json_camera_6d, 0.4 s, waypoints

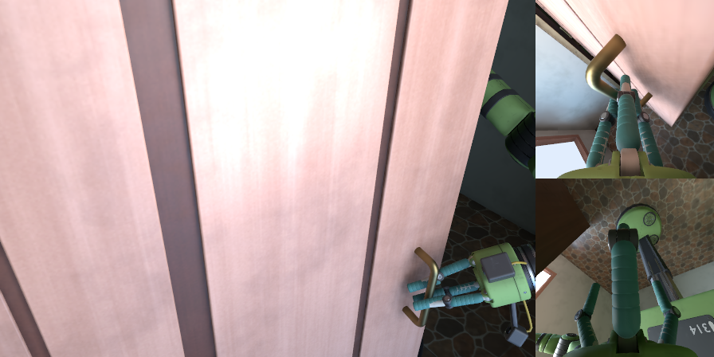R 20 -201 1094, 2 83 56, -57 -46 69, 102. L 231 180 736, -90 33 29, 6 -56 83, 19. Camera 1660, -2 -83 -56
{"right": {"position": [0.020, -0.201, 1.094], "rotation": [-0.823, 0.332, -0.461, -0.568, -0.456, 0.685], "gripper": 0.102}, "left": {"position": [0.231, 0.180, 0.736], "rotation": [-0.441, -0.757, -0.482, 0.061, -0.561, 0.826], "gripper": 0.019}}

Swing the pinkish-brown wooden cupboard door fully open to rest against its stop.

{"right": {"position": [0.021, -0.202, 1.094], "rotation": [-0.823, 0.331, -0.461, -0.568, -0.457, 0.685], "gripper": 0.102}, "left": {"position": [0.235, 0.183, 0.733], "rotation": [-0.441, -0.748, -0.495, 0.043, -0.569, 0.821], "gripper": 0.000}}
